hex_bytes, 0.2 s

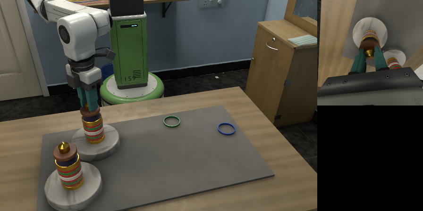R -207 498 702, 0 100 0, 77 0 -64, 24. Base. Camera 669, 0 58 81, 100 1 0

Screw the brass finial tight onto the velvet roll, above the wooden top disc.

7FF80180081180CD26FF5800800800
